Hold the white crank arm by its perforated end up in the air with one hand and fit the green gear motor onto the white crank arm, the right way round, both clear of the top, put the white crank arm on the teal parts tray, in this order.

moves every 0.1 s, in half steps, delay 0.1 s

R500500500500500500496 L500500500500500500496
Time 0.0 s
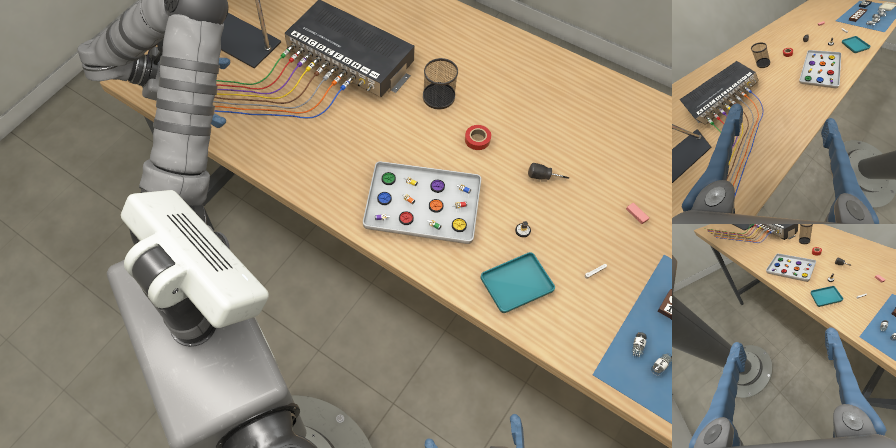C560 R535788317489563577597489523124e485744206 L423788498581558510496523403124e431698468

R509504511500504500500 L510502497498504501500
R523510528500510500488 L526504491497508505489
R543520553500518503500 L553510486495516509500
R562530576500526503492 L578514478493524513493
R576536593498532504500 L592516474490528516500
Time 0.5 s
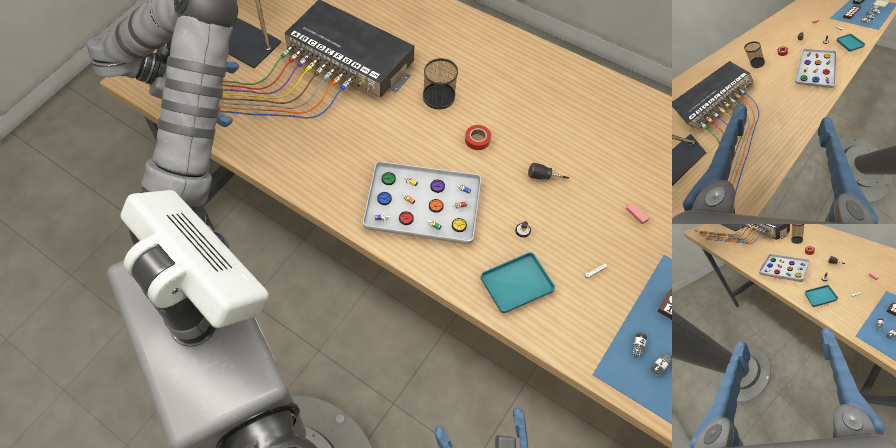C560 R541791324495563577598490515104e493747208 L430789496579562503488520403106e439699466

R583538602500536503491 L601516472488530517493
R586538606500538503500 L603516471488532517500
R586538606501538502492 L603518471490532519492
R587536607501540502500 L603518471490532519500
R587538607501540502492e606586586 L601518469488532517493
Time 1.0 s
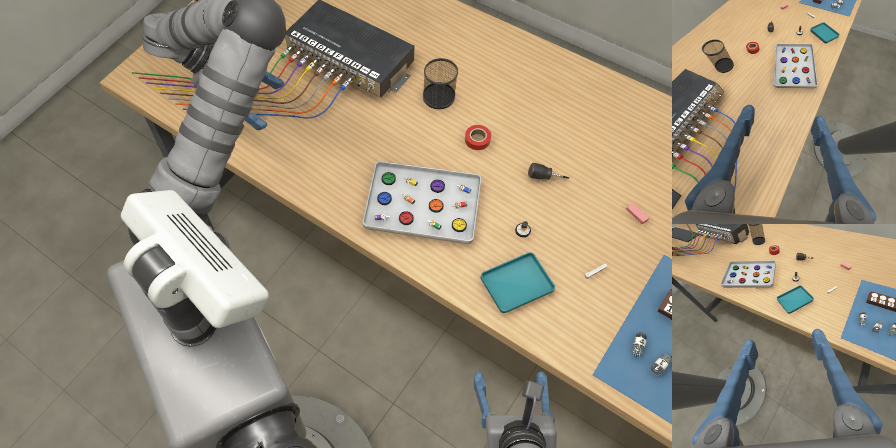C560 R558800345512564576599493490087e517763219 L451792491568571480464509407091e459702456

R586538606500540503500 L601516469488532517500
R587538604500538503492 L601516472490532516493
R587538604500538503500 L601516472490532516500
R587540604498540501492 L601516472490532516492
R587540604498540501500 L601516472488530517500
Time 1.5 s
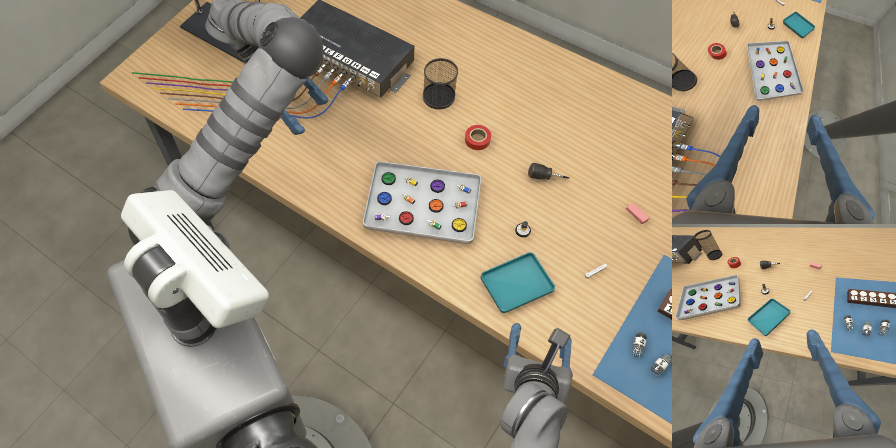C560 R575808367529565570593496465064e536779241 L472796485551576460443495418069e472706446

R586540603498540501492 L601516472488530517493
R586540603498538501500 L600516470490532519500
R586540603498538501491 L601516472490532516493
R586540603500538503500 L601514472490532516500
R585540601500540503491 L601514472490530516492
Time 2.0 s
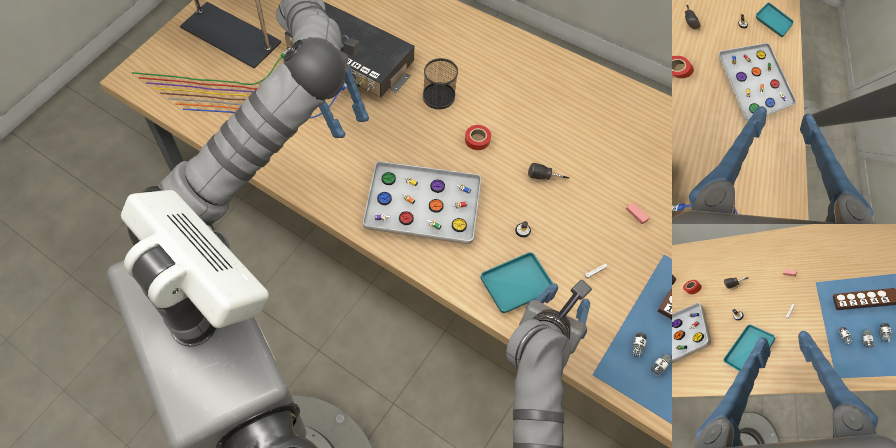C560 R593816389545567560581498441047e547788269 L493799479530577444427480434055e479712441

R585542601498540501500e525510648 L601514472490530516500
R584546600498542501493e520488649 L601516472490530516493
R578550589498540501500e517470638 L601514475490530516500e520560522
R566554575498536501493e512464622 L601514475488530517493e523576528
R552558551498532501500e504468597 L598514475488530517500e520590538
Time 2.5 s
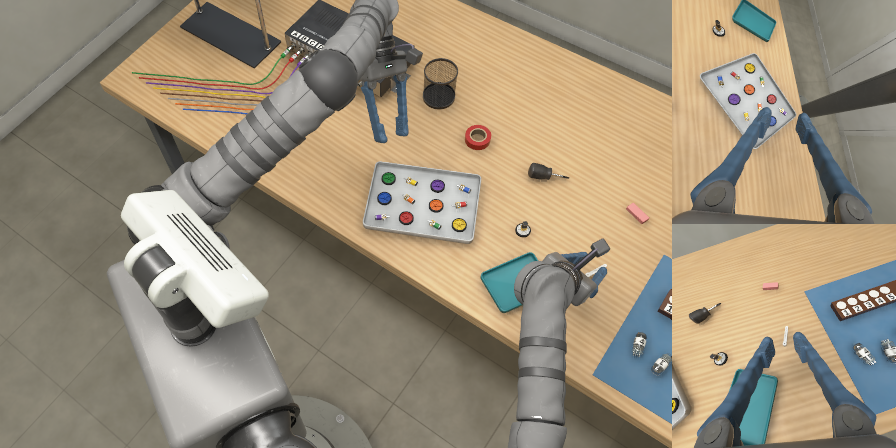C560 R609826409557568545562500421024e551786299 L514802474506575434418466454034e484722444

R540564530498528501500e499476578 L595516474487530516500e510604551
R528562516498524501497e497484559 L586514476490526513497e500612560
R519554508500520500500e495490545 L570510482492520509500e492618560
R511540504500514500500e495494532 L550506488495514507500e489606550
R508522501 L527504496e491572530
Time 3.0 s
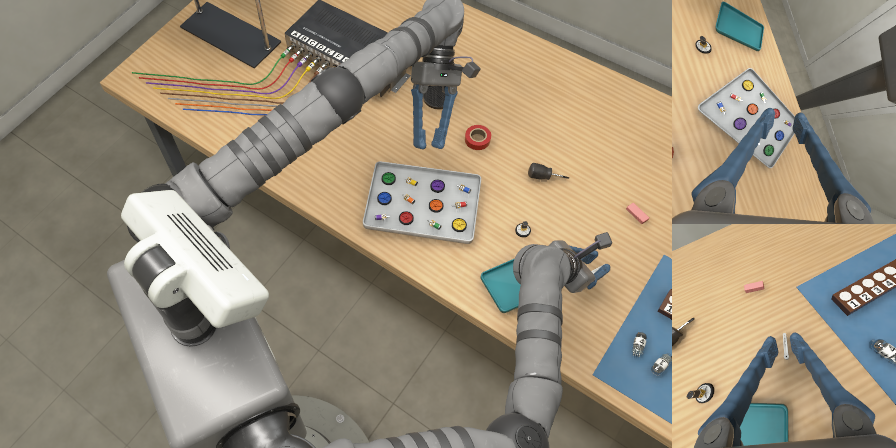C560 R615838414563569535548500412021e550783311 L531804469485570430415455472031e484745455

hold
hold
hold
hold
R497508500
R493516501
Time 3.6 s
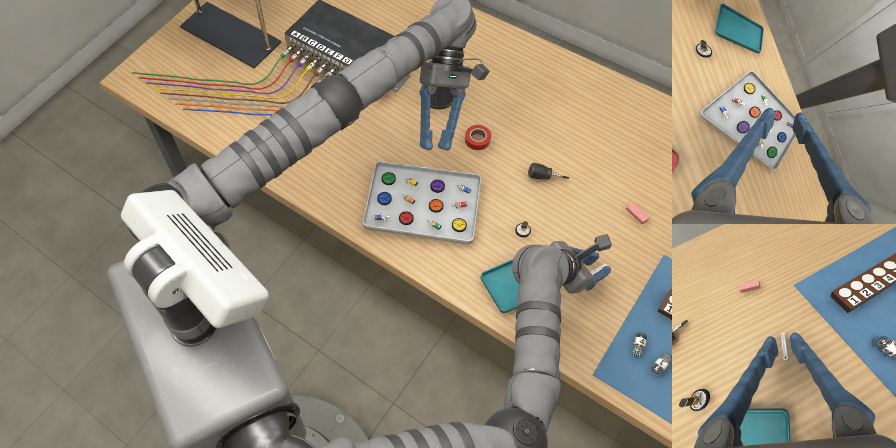C560 R615839414564569534547500412021e550783312 L533805469485570430415454473031e483750457

R490528500e498504504
R490532500e498502504
R492530499500502500500e499500506
R494526499e498502504
R497520500e499500506
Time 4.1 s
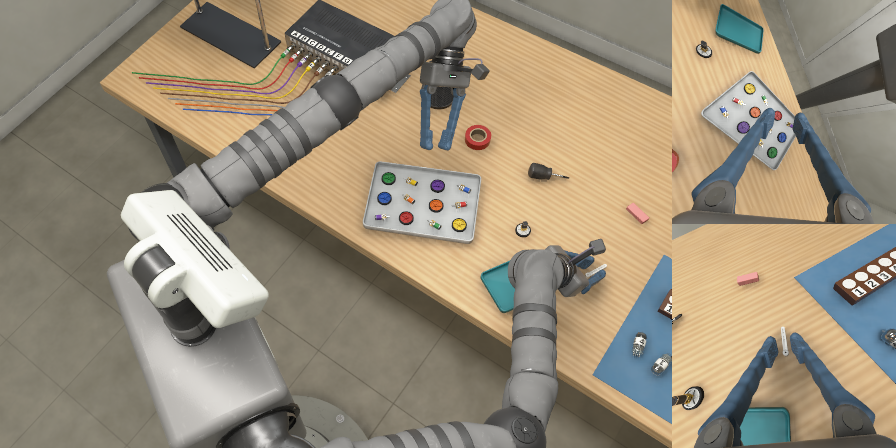C560 R614845414564569533546500411021e550784313 L533805469485569430415454473031e483750457

R500516500e501496504
hold
hold
hold
hold
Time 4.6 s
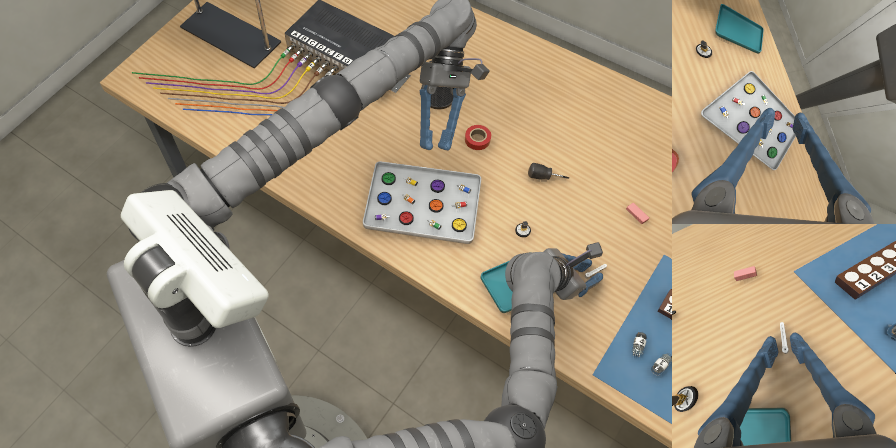C560 R614847414564569533546500411021e550783313 L533805469485569430415454473031e483750457

R500502500498500501490
R500502500498500501490
R500502500500500500490
hold
R502502499500500500488
hold
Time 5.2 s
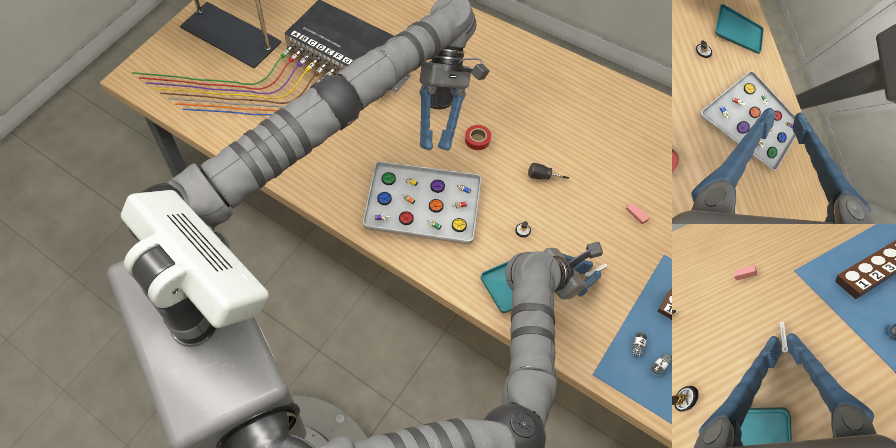C560 R613847414564569533546500411011e550783314 L533805469485569430415454473031e483750457

hold
hold
R500500500
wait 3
R500488500497492497500e506482495 L499502498
R498474501494486492500e511464491 L497504497
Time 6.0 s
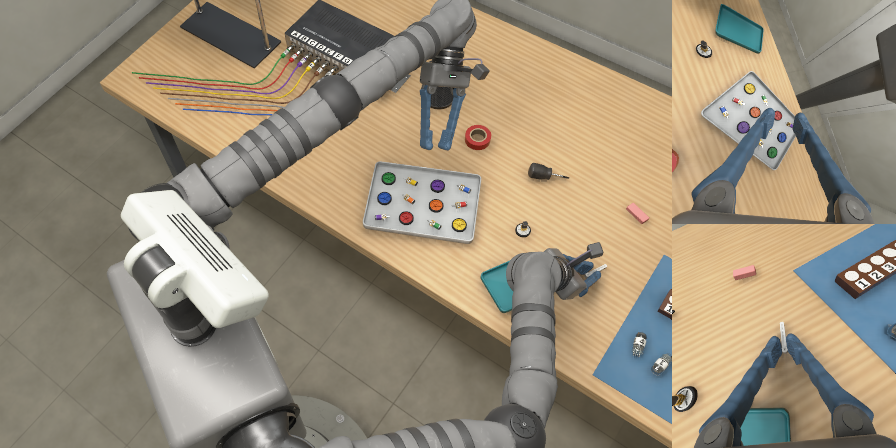C560 R614847414564570533546500411008e550782313 L533805469485569430415454473031e483750457

R498452501489476486500e516450482 L498504494
R493440503485468484500 L499506493500500500497
R484440508482464481500 L499506493
R470448514482462481500 L498508494
R455460521481460480500 L497506493
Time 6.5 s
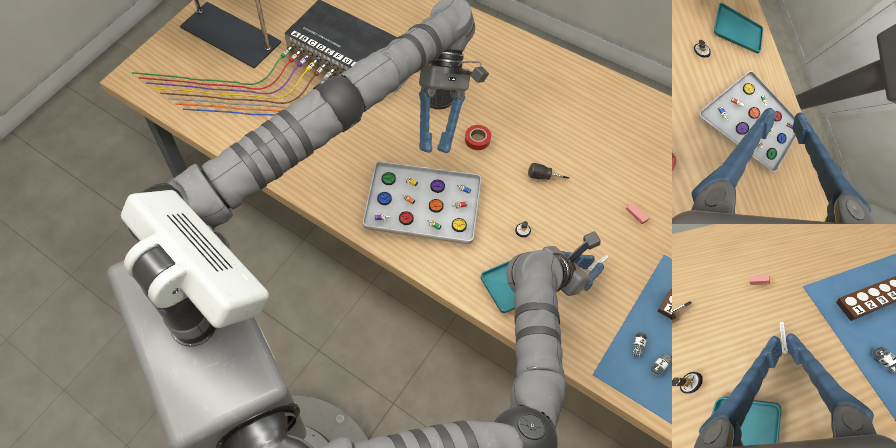C560 R612837414564566539562486423008e553773309 L532806468485569430415454473028e485748454

R448470524481460480500 L498508491
R439476529481460480500 L498508491
R434480530481462480500 L498508491
R433480531481462480500 L498508491
R432482530481460480500 L498508491
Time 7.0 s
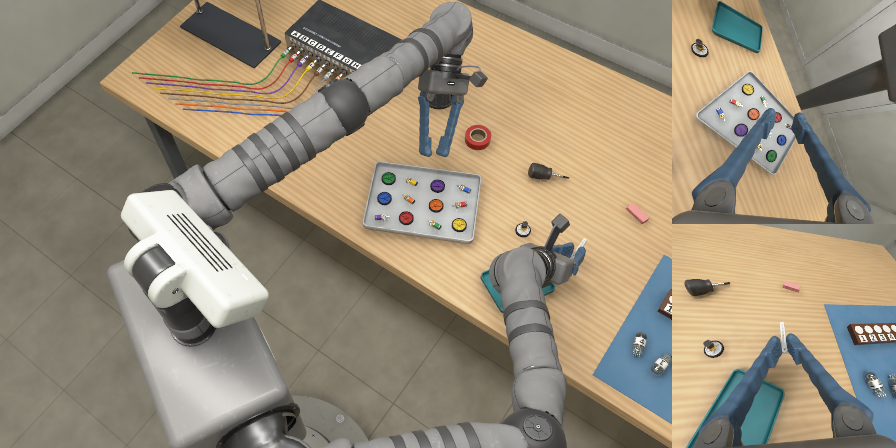C560 R600831420561562548577466446008e554767308 L532808466485569429415454473028e487747451

R430482531482460481500 L497508493
R430484531482460481500e500464513 L498508491500502500497
R430484531481460480500 L498508491
R430484531481460480500 L498508491
R430484531481460480500 L497508493500500500500
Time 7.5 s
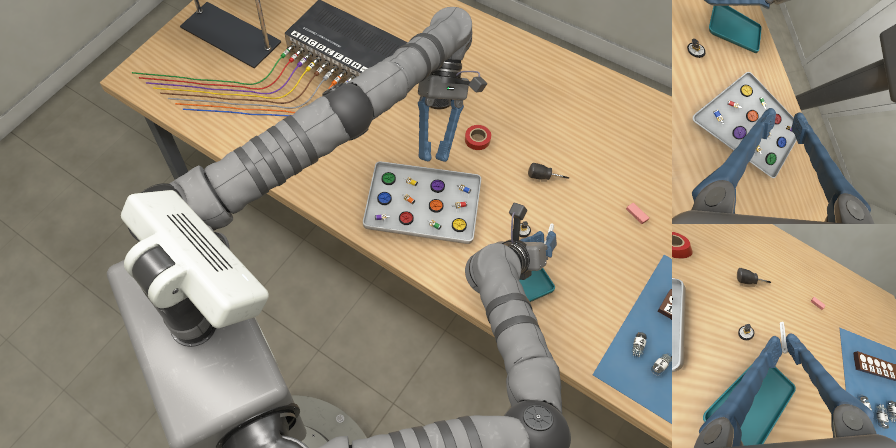C560 R586827426556561557582449475008e554760310 L531809464484569430415454474028e489746448

R430482531481462480500 L498508491
R430482531481462480500 L498508491
R429482530479462481500 L498508491
R430484528479460481500 L497508493
R429484530480460482500 L499508493
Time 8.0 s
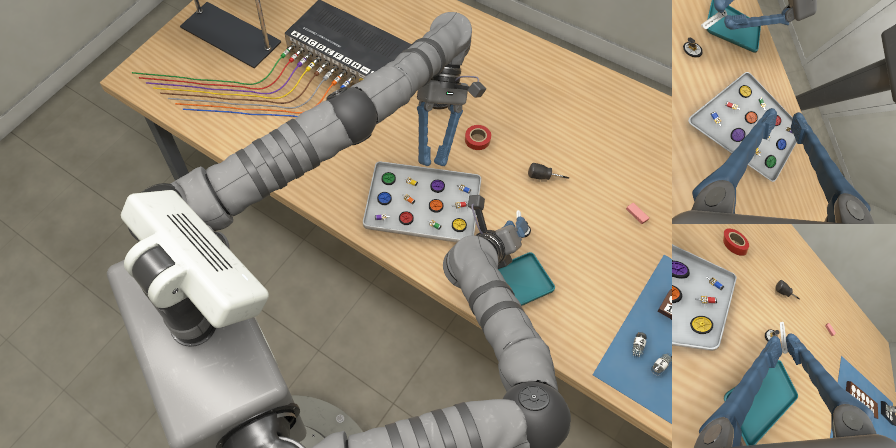C560 R571824432548561563576435505008e553752315 L531811462484569430415454474025e490746445

R430484531482460481500e487452534 L499508493
R430484531482460481500 L498508491500500500497
R429484530481460480500 L498508491
R429484530481460480500 L498508491
R429484530481462480500 L498508491
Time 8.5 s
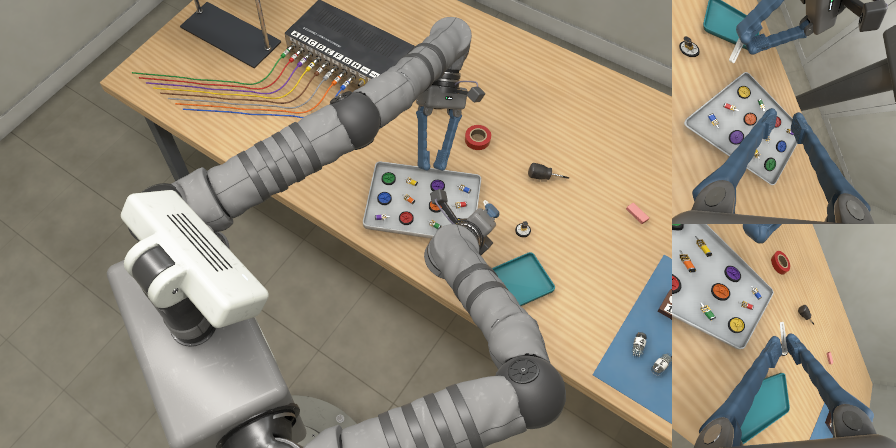C560 R556820439538564567560428534008e549742322 L531813461484569430415454474025e492746442

R429484530481462480500 L498508491
R429484530481462480500 L497508493
R430484528481460480500 L497508493
R430484528481460480500e458440547 L499508493
R433482529482462481500 L499508493
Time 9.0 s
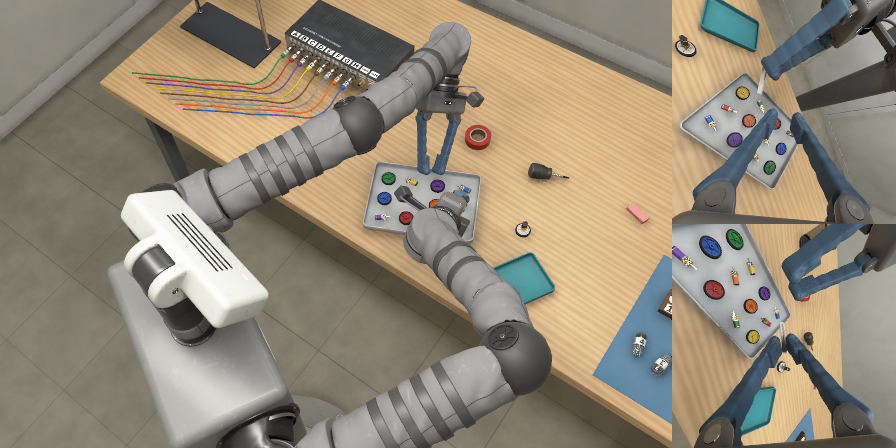C560 R541817445530567568535426558008e543731332 L530814459484569430415454474022e493746440

R442486524485468484500 L499508493
R455490518487476487500
R475494510
R488498504
R496500501499496498500
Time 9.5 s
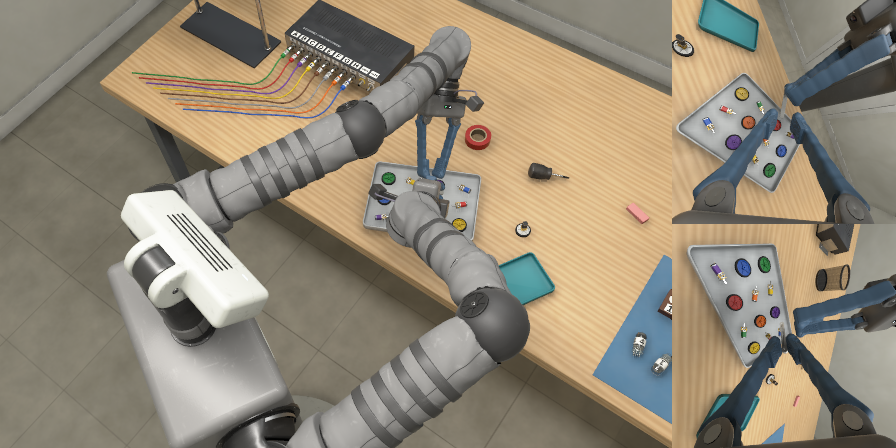C560 R531815449524571566516430569008e537724338 L530816458484569430415454474022e494747439

R500500500500498500500
R500500500 L499500498
hold
hold
L500500500
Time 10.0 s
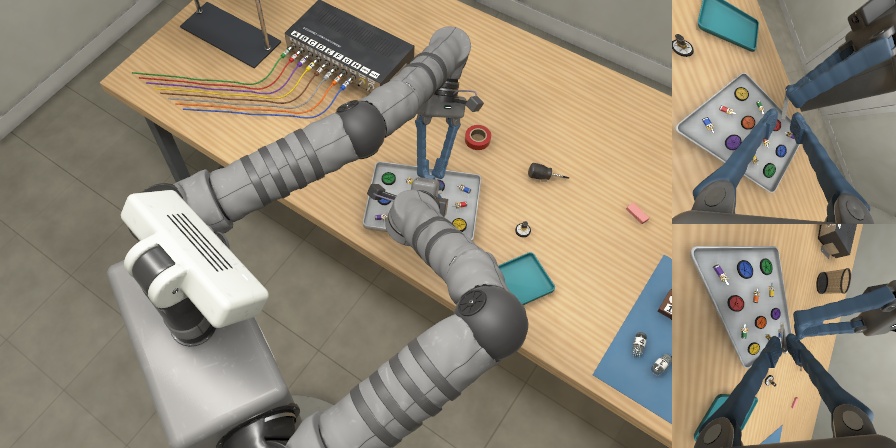C560 R531815449523571566515430570008e537724338 L530816458484569430415454474022e494747438

L499502498
L498508494
L496514488503500500500
L493520482
L494520479
L495520481
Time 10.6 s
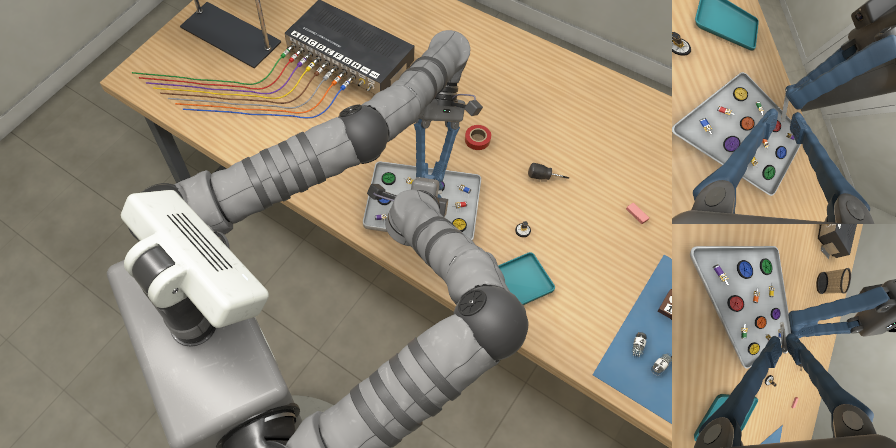C560 R531815449523571566516430570008e537724338 L529818456484570430415455473022e496748434

L496516485
L498512488
L499508493
hold
hold
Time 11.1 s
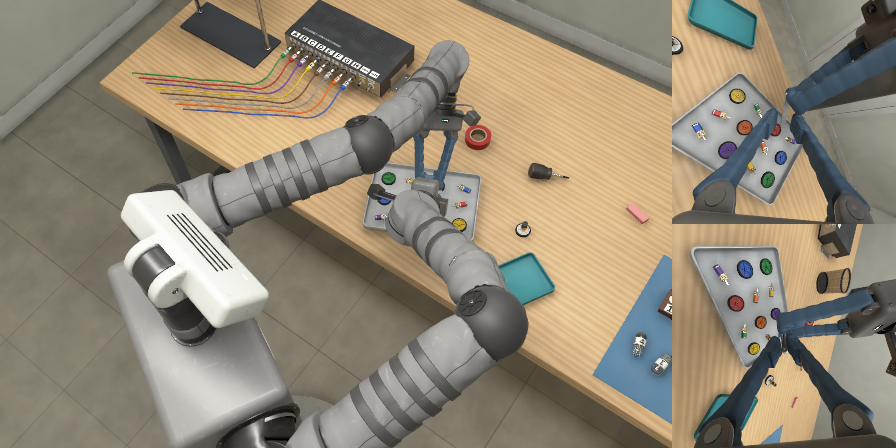C560 R531815449523571566515430570008e537724338 L529821453484570431415455473022e497749431

hold
L500500500500500500479
hold
hold
hold
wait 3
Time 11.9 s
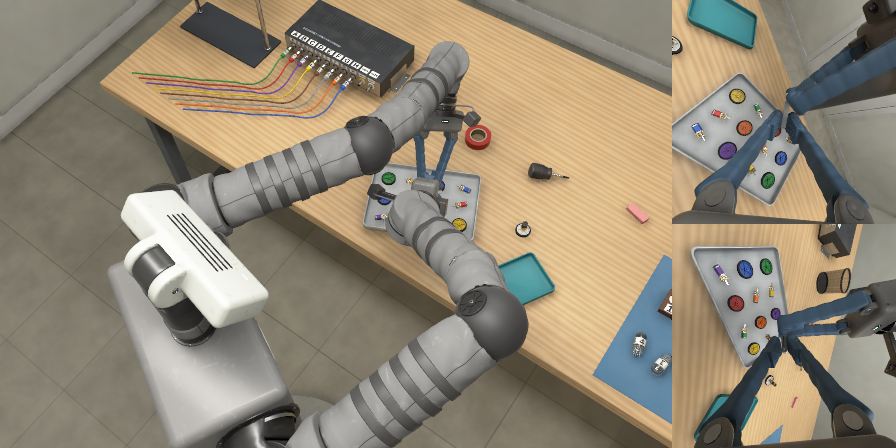C560 R531815449523571566515430570008e537724338 L529821453484570431415454473006e497749431

hold
hold
hold
R500500500500500500513
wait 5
R496494495
R488486489
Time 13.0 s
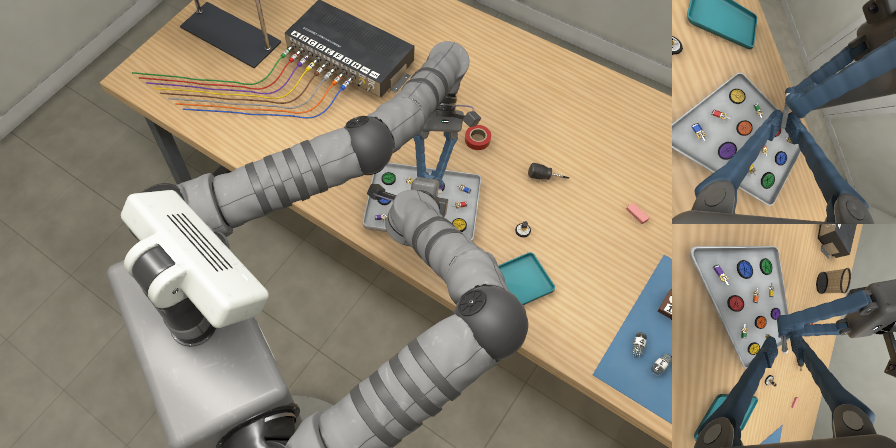C560 R531815449523571566515430570021e537724338 L529821453484570431415455473006e497749431

R481476480500500503500
R476470471498500507500
R480478470494500518500 L498500501
R492492478490502529500 L497500505
R501510489489502540500 L495500509
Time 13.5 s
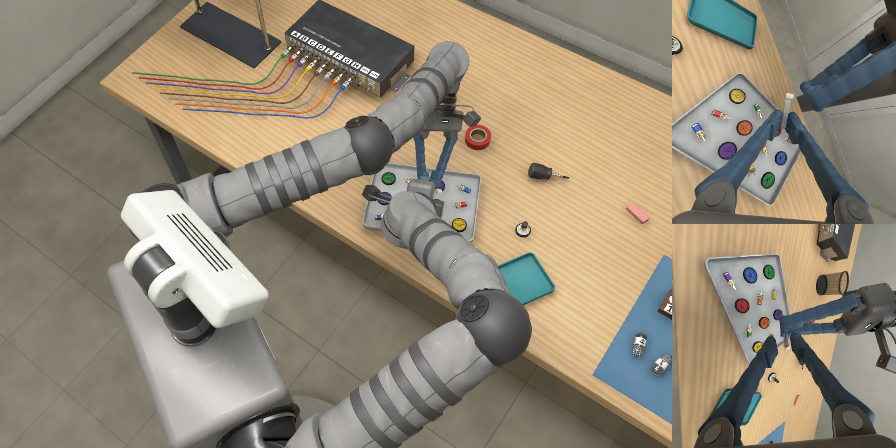C560 R528810444520574565519432571021e537719333 L528821453484570430415455473006e497749431

R512520498488502546500 L494500515
R515524503488502549500 L491500518
R518526506488500549500 L491500520
R518530503486500550500 L491500520
R517532502486500550500 L491500520
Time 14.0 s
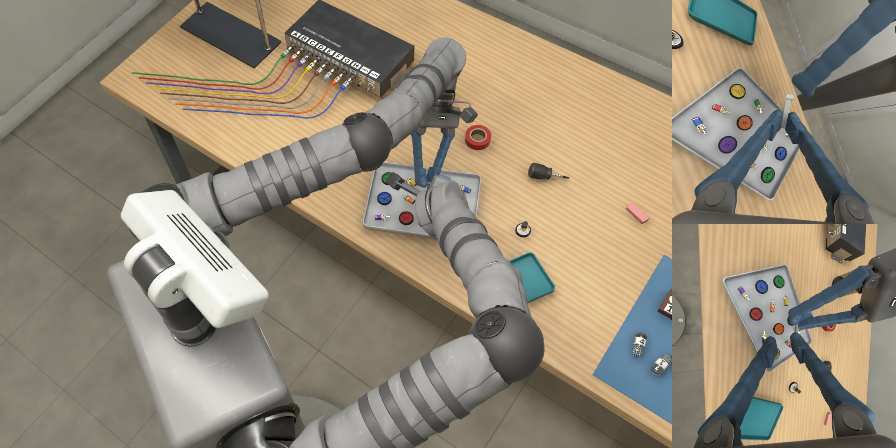C560 R530815444496582557540449576021e544732329 L527821456484570431415455473006e496749434

R515530503486500550500 L491500520
R511528504488500549500 L490500519
R511528504488502549500 L491500520
R510528502488502549500 L491500520
R509532505488502546500 L489500522
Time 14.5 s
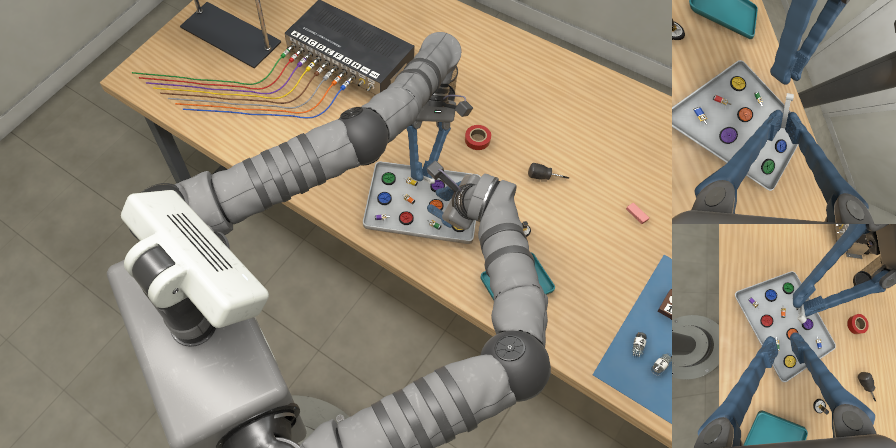C560 R533821444467581549555474580021e547752332 L525821461484570431415455473006e494749438

R511542507492502540500 L489500522
R506556508492502535500 L491500520
R498570510494502528500 L491500520
R490570510495500522500 L491500518
R489560509495500517500 L491500515
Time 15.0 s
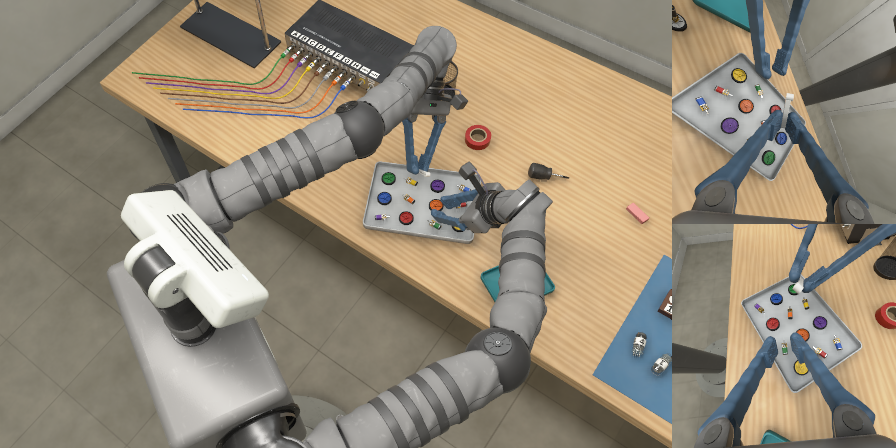C560 R535831446447572544560495580021e542767341 L523821465484570431415455473006e492750442

R492542506
L497500505
hold
hold
hold
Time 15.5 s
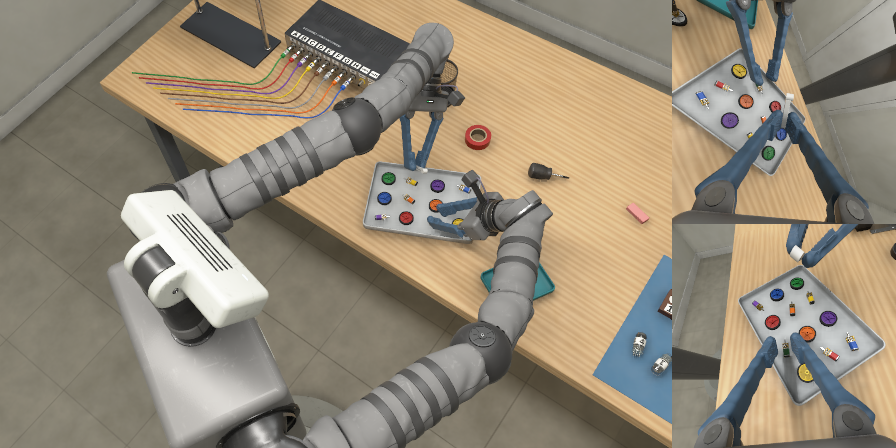C560 R533838447443570543560500580021e539772344 L522821467484570431415455473006e492750443

R498508501498502501500
R497516503
R495528504
R495534504
R497532503
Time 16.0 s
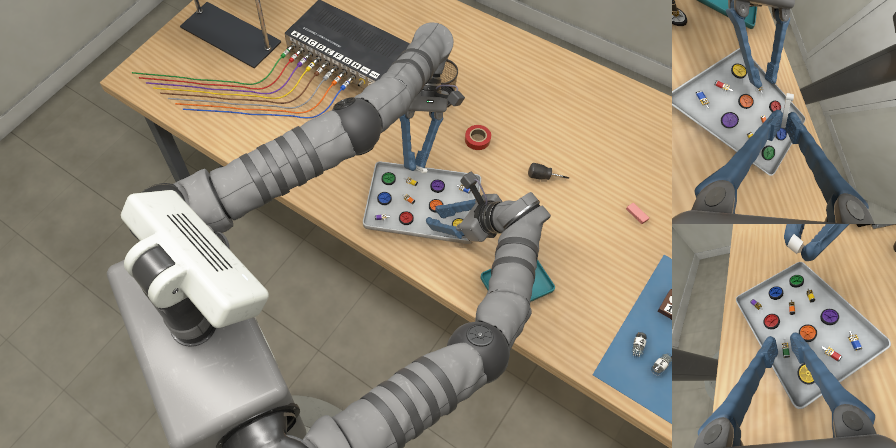C560 R533842447442570543560501580021e538774345 L522821467484570431415455473006e492750443

R497528500
R498520501
R500514500
R500508500
hold
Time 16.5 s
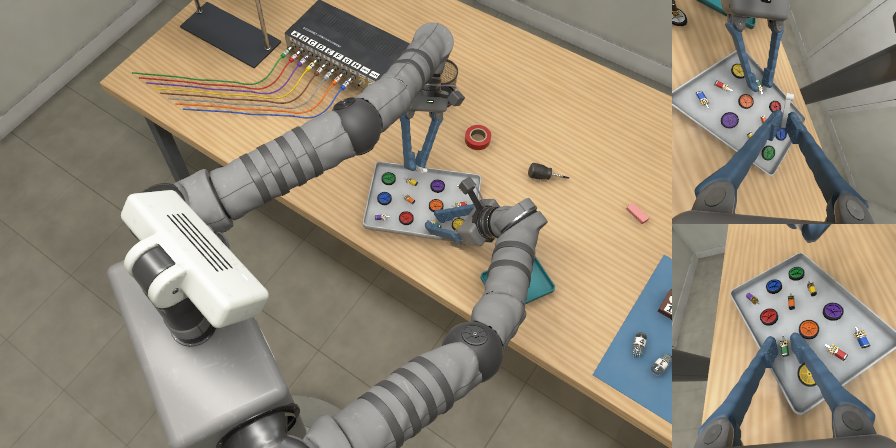C560 R532846447442569543560501580021e537777346 L522821467484570431415455473006e492750443

hold
R500504500500500500479
hold
hold
hold
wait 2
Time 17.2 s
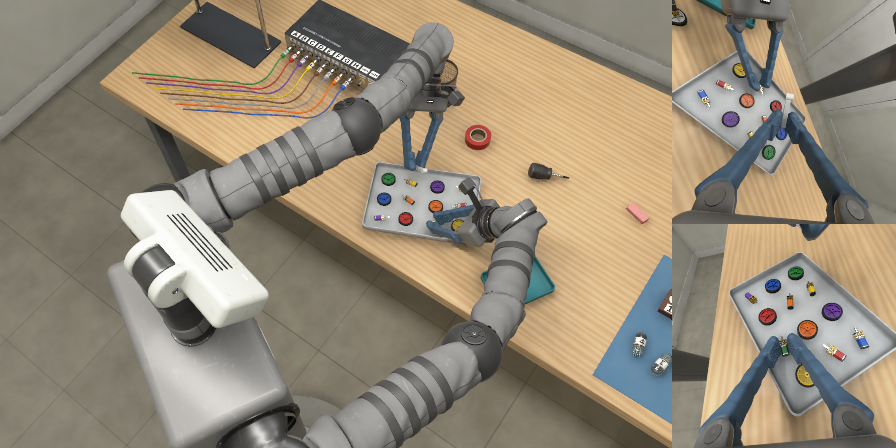C560 R532846447442569543560501580010e537777346 L522821467484570431415455473006e492750443

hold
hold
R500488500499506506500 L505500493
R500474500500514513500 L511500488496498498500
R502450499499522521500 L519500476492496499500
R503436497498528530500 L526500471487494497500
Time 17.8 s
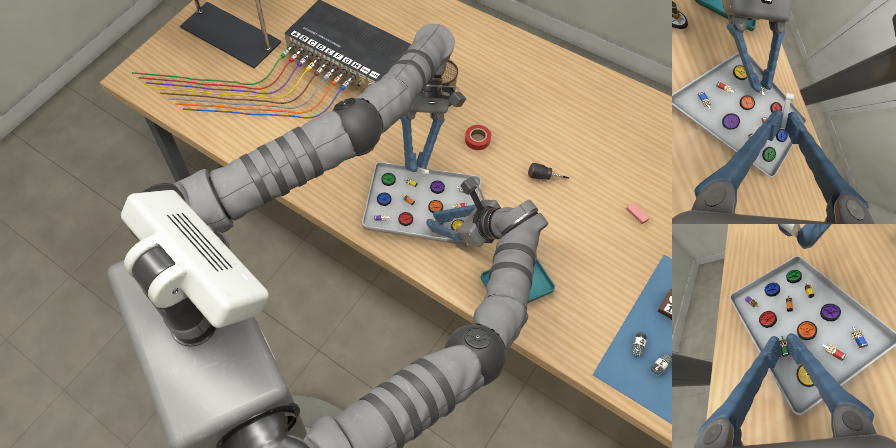C560 R532843447441566547565504576010e539776343 L523821465485569429415454474006e492750443

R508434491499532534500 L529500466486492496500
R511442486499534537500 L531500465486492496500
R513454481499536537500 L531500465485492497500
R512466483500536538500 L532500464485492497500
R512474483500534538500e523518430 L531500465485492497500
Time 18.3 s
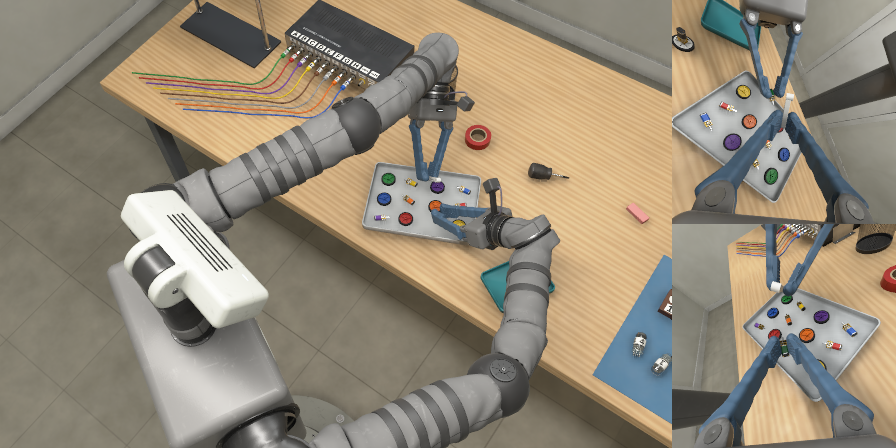C560 R534831445440552560578524558010e546777329 L530821458490562422415453474006e491751445

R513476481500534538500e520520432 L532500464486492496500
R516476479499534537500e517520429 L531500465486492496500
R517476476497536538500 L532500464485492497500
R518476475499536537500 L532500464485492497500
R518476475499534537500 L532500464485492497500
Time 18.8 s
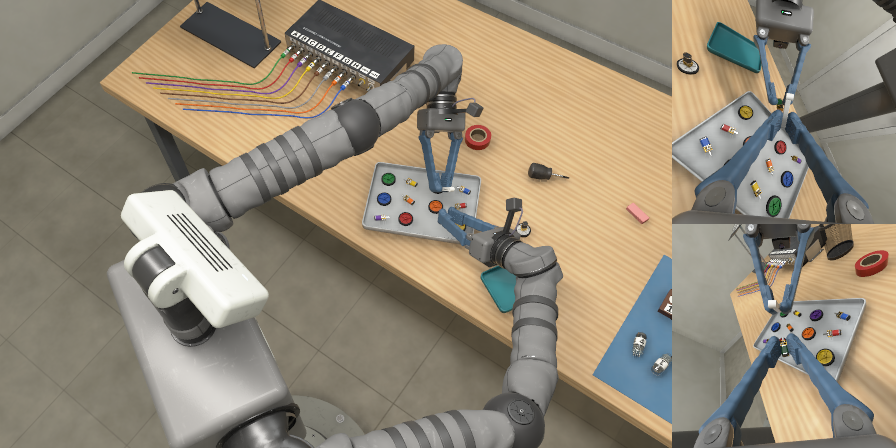C560 R538826441445538575581546537010e550781314 L536821450496553415416453474006e491753445

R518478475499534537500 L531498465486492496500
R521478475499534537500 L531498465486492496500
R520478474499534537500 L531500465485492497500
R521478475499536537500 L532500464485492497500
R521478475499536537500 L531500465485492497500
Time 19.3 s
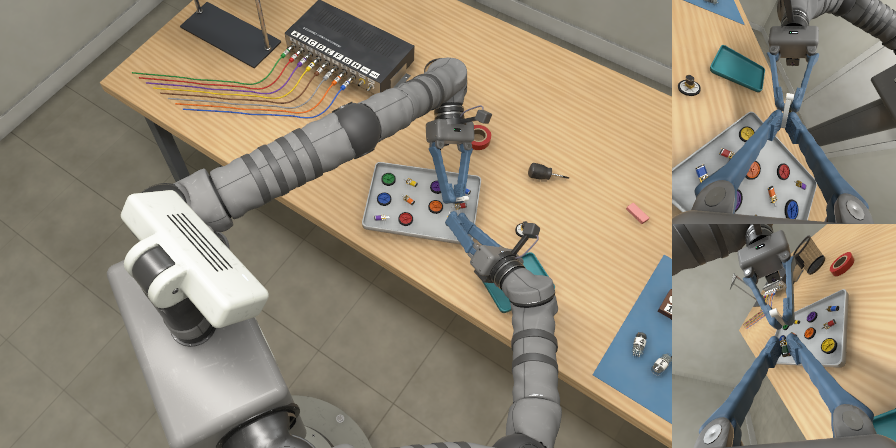C560 R542822435457526587573567516010e551785300 L543821443502544410416452475006e491756445

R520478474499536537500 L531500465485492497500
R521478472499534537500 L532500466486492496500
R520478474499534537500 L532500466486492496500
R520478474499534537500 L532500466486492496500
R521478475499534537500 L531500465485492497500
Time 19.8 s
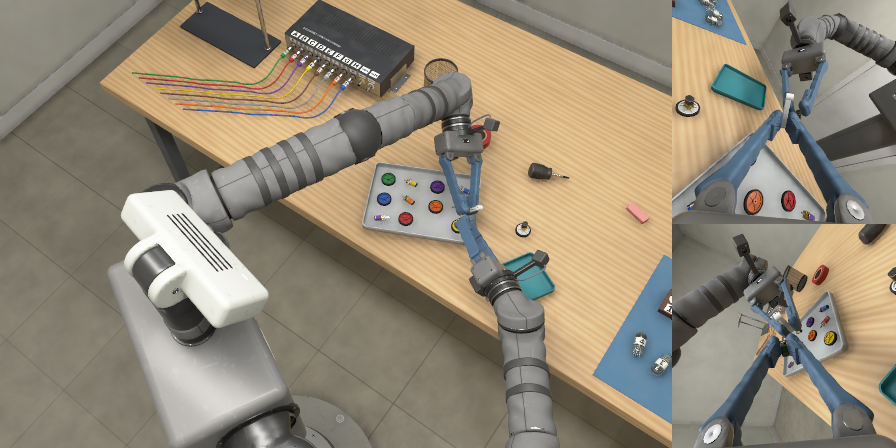C560 R546817430475518595554584499010e550788287 L549821435508535406416452475006e492760444

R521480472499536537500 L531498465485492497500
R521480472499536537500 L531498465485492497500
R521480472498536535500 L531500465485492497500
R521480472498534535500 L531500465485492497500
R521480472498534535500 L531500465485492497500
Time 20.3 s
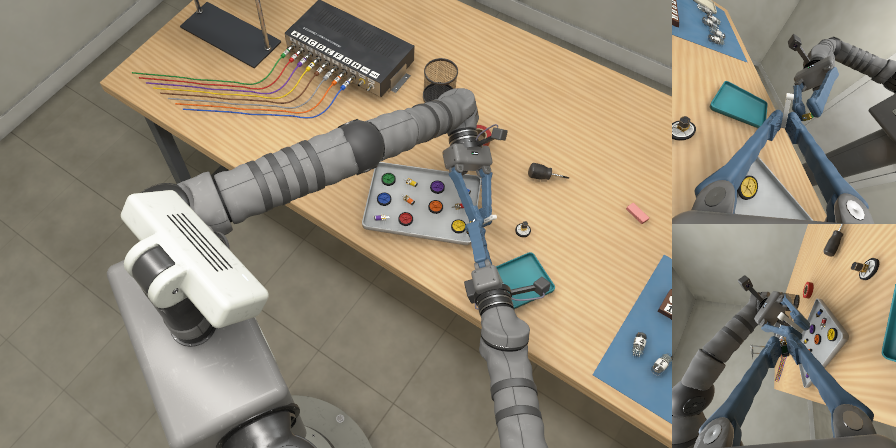C560 R551813424496515599528595487010e549787278 L556821428514524404416451476006e493765441

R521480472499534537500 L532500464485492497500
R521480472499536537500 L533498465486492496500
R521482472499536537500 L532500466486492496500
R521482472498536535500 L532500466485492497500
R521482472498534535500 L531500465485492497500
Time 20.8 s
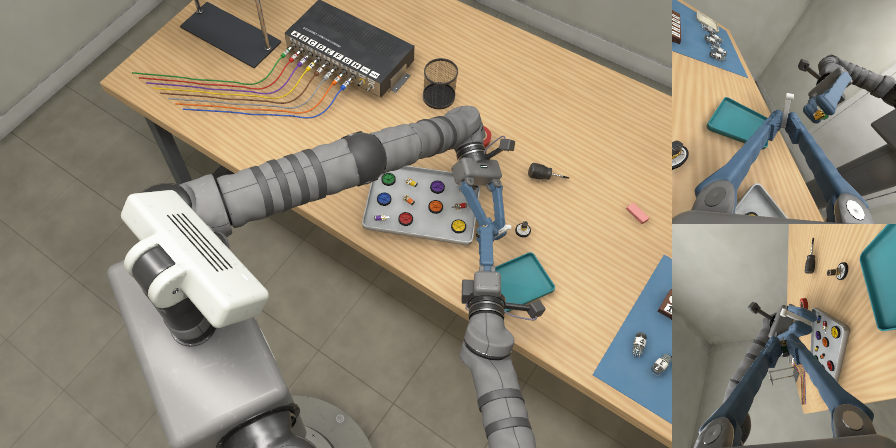C560 R555809419516518597498598482010e548787272 L563820421519514403416451477006e494770438

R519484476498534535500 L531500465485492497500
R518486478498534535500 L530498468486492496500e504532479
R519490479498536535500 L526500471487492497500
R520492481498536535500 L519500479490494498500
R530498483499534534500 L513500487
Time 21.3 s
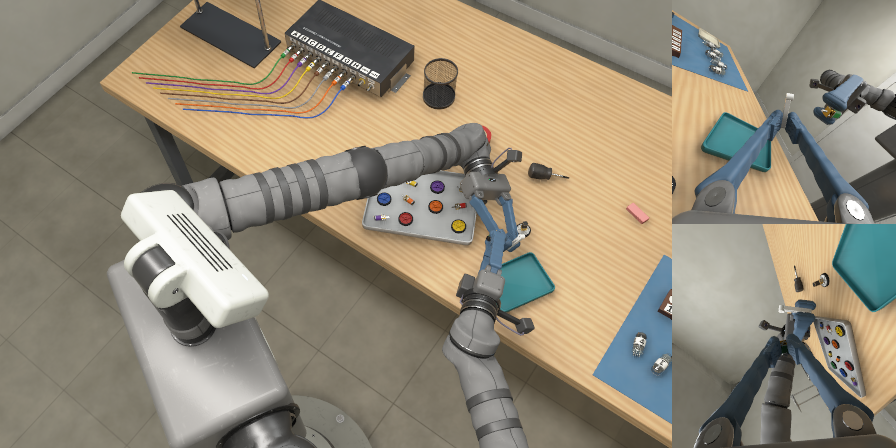C560 R559806414534526590469594485010e548787272 L568820414524504403417450477006e494776435

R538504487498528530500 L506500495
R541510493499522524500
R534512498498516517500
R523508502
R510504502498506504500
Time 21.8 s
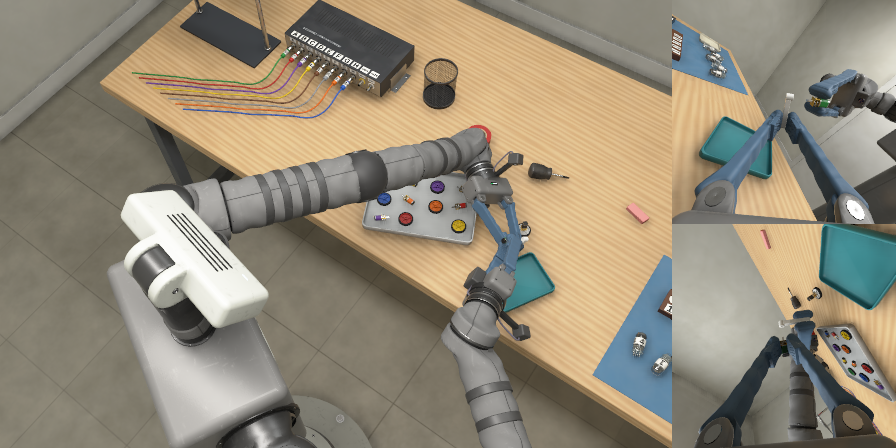C560 R566807412543533584452587490010e548788274 L569820414525503403416450477006e494777434

R503502500
hold
hold
R501500502491512505500
R501500502484522508500
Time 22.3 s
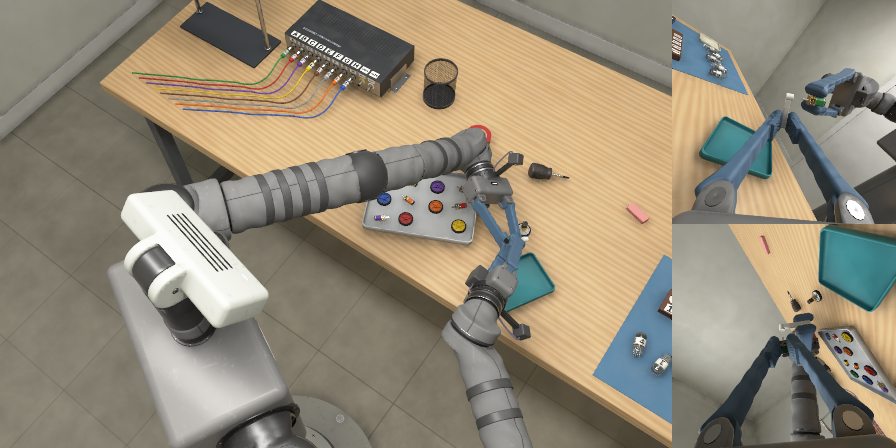C560 R567808412544535582451586490010e549788276 L569820414525503403416450477006e494777434

R505502503482524507500
R510506502487520506500
R510508502
R507504502
R503502500497502500500
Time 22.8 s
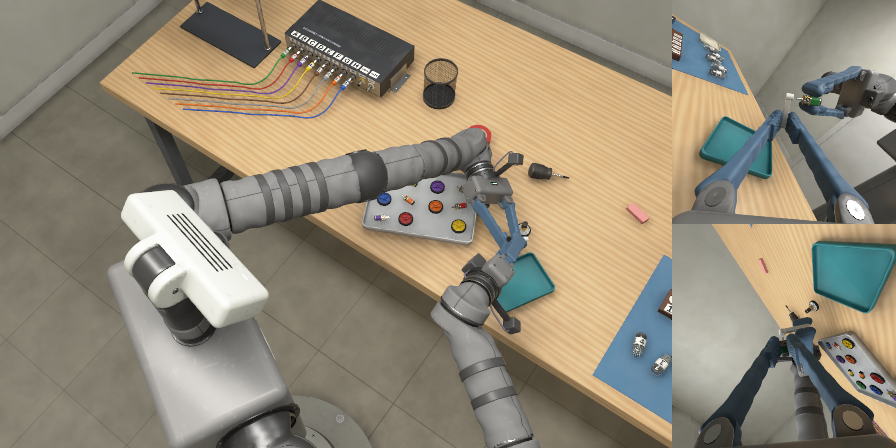C560 R568809413552543573446583489010e550787283 L569820414525503403416450477006e494777434

hold
hold
hold
R501500502
R501500502500498500500
R504500502
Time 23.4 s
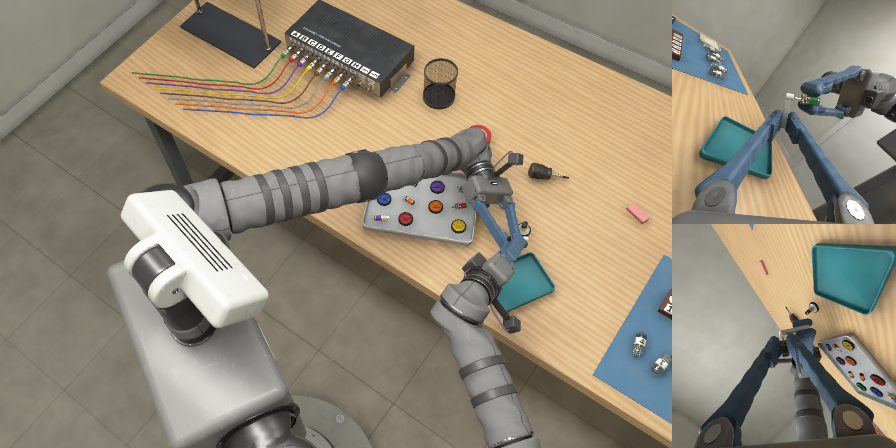C560 R568809413553544573446583489010e550786284 L569820414525503403416450477006e494777434

R504502502
R506504501
R507504502
R510506502498500501500
R513508503498500504500
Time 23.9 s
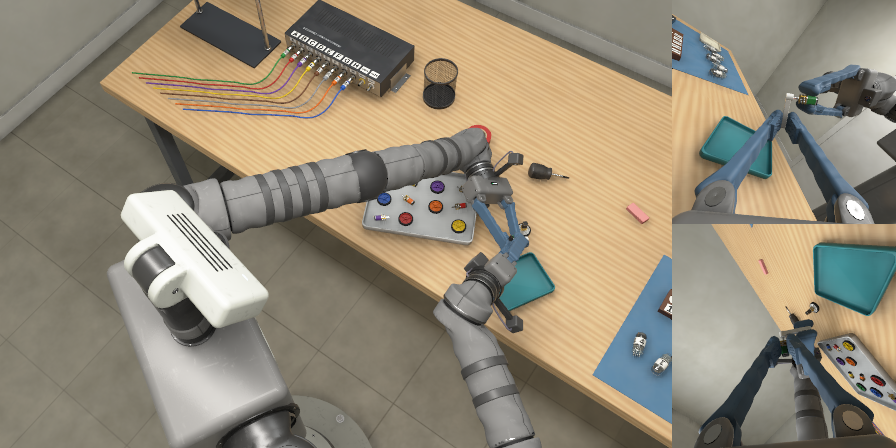C560 R570809414552544573446583488010e550786284 L569820414525503403417450477006e494777434

R515508503
R515510503498500504500
R517510502
R515510503
R514508501498502501500
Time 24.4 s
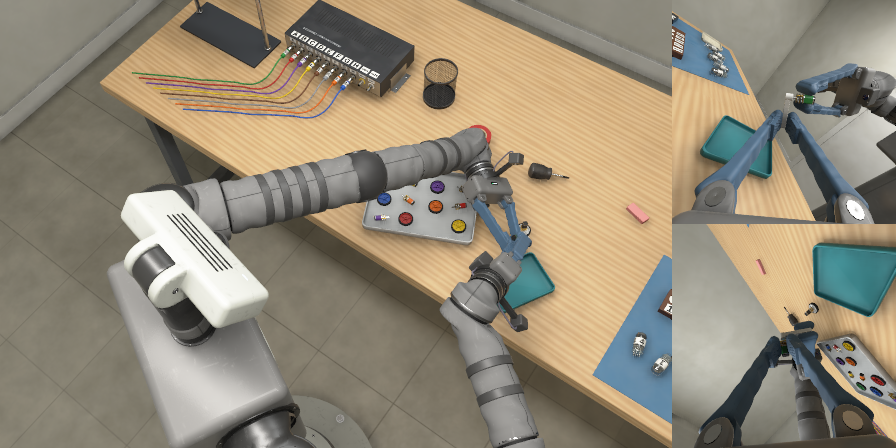C560 R571810414550546574444582487010e551785284 L570821414526503403418448477006e494777435

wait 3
R510508500
hold
hold
R500502497501500492500
R493500495503498485500
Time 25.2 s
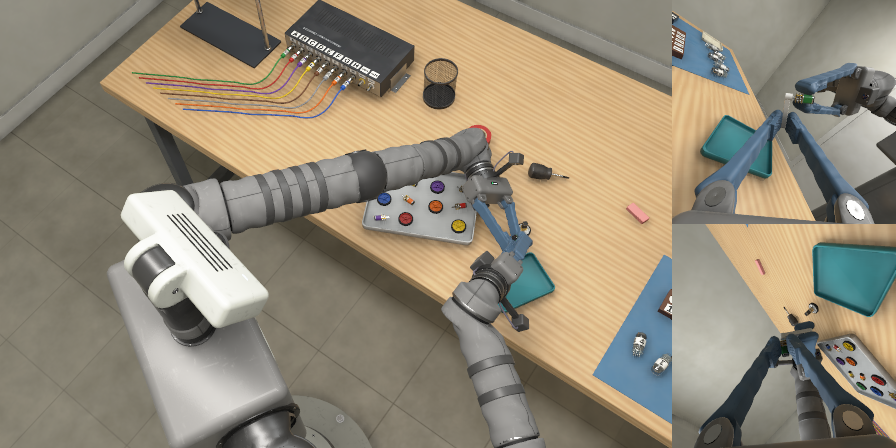C560 R571810414550545574445582487010e551785283 L570821414526503403418448477006e494777435

R492498496504498486500
hold
hold
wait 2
R499500498500500500512
hold
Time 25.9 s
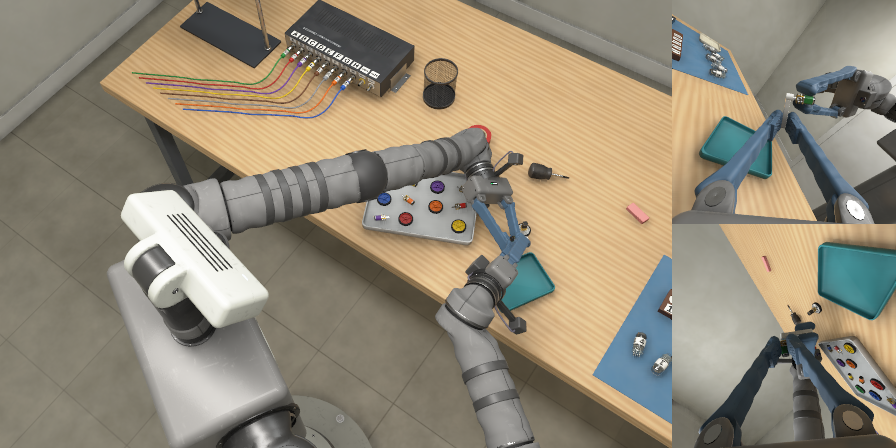C560 R570809414552541575450586488010e550788282 L569820414525503403416450477006e494777434

hold
hold
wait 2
R501500502503500503500
R501502502505498509500
R501502502509496521504
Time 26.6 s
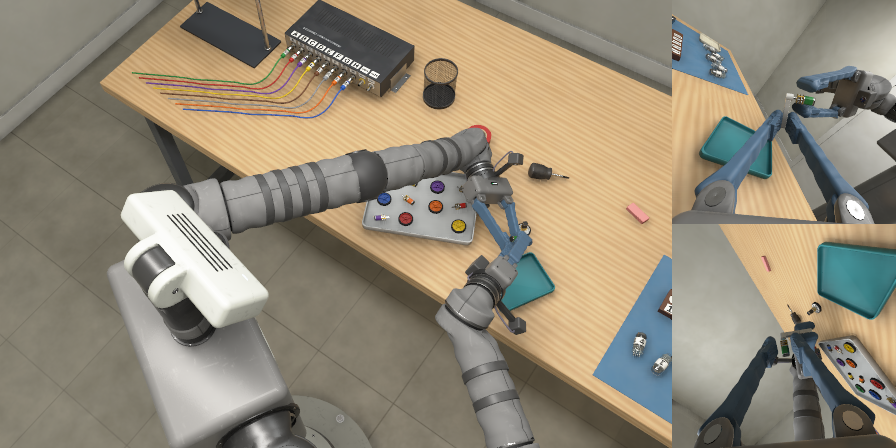C560 R570809414551541576448585489022e550788282 L569820414525503403416450477006e494777434

R500502503514494533500
R500500503516494541507
R498500504518492545500
R498500504519492546500
R498502504519492546500
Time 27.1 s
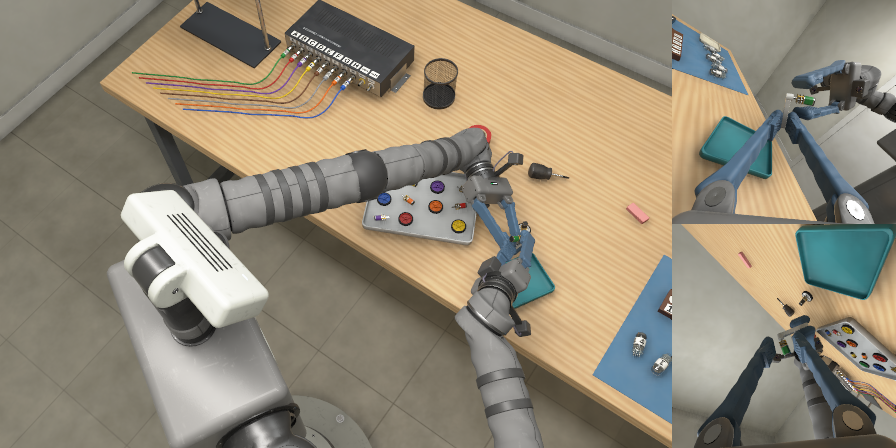C560 R570810414536544582427569495029e550786277 L569820414525503403416450477006e494777434

R498500504518492547505
R500500503518492547500
R500498503519492546500
R500500503519492546500
R500498503519492546505
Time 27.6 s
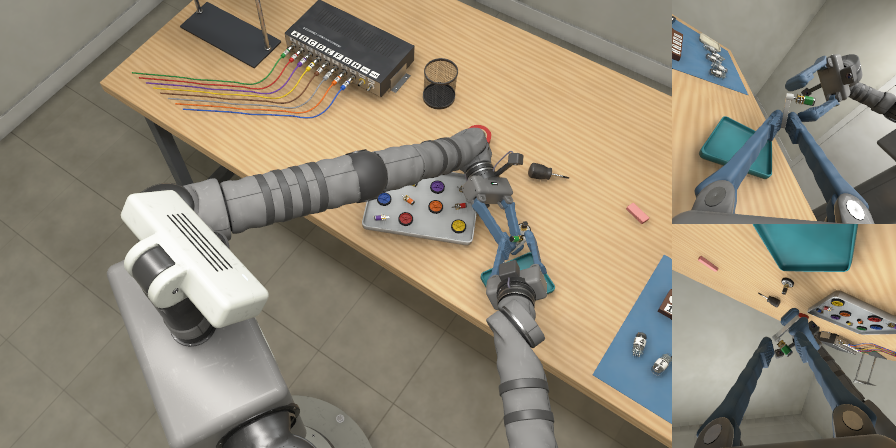C560 R569810415516542589409541497034e550782274 L569820414525503403416450477006e494777434

R501498504518494547500
R503498503519494546500
R503498503519494546500
R503498503519494546505
R498496504521492548500
